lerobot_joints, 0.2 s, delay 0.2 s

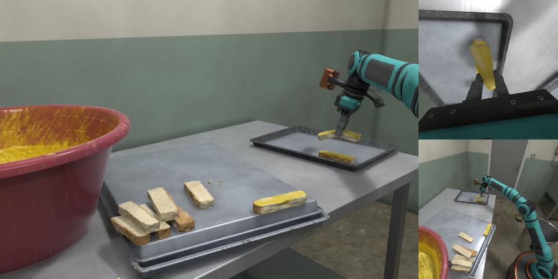R joints -3 37 51 14 85 -61, 1028 113 115, 12 25 -96, -90 44 1, 25. Camera -231 387 442, 95 12 -27, 12 -99 -3
{"j1.pos": -3.5, "j2.pos": 36.8, "j3.pos": 50.8, "j4.pos": 14.0, "j5.pos": 84.5, "j6.pos": -60.7, "grip.pos": 22}

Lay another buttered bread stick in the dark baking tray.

{"j1.pos": -1.5, "j2.pos": 44.0, "j3.pos": 44.6, "j4.pos": 11.8, "j5.pos": 80.6, "j6.pos": -48.3, "grip.pos": 22}
